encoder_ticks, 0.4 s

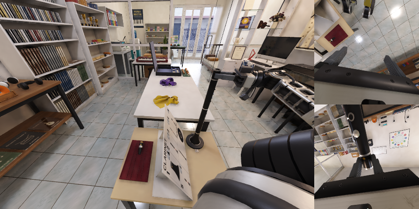R joints 120 122 -102 85 -21 70 102, 321 -559 495, 84 54 0, -54 84 0, 28. L joints 128 46 -90 111 125 -105 70, 335 170 529, 0 0 -100, 0 100 0, 110. Torso joints 383. Base. Camera 110 -53 655, 66 -50 -57, -60 -80 0
3412,3435,882,3014,1809,2842,3214,28,3500,2572,1026,3312,3471,853,2843,110,383,0,0,2048

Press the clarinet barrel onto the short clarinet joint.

3422,3435,882,3014,1792,2847,3229,45,3500,2572,1026,3313,3470,854,2843,110,384,0,0,2048
